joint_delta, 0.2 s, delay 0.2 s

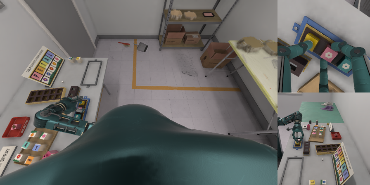R joints -69 27 93 -52 -99 -122, 354 382 41, 22 -4 -98, -97 14 -22, 45, tips 0 -37 153, 24 14 154, -24 14 154. Torso joints 603. Base. Camera 92 -9 678, 45 -6 -89, -14 -99 0

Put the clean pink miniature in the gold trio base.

R500505508498492490536t500487500i520511498m479513498
